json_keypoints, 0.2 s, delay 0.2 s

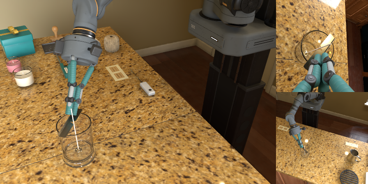R 698 201 143, 41 53 -74, 44 60 67, 2. Camera 769 791 598, -34 -75 -57, -91 42 0
{"arm": {"points": [649.0, 136.7, 232.6, 692.8, 193.9, 136.0, 702.5, 207.2, 150.8]}}

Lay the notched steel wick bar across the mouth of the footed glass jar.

{"arm": {"points": [648.5, 136.9, 236.5, 689.6, 190.6, 135.9, 704.6, 211.1, 158.8]}}
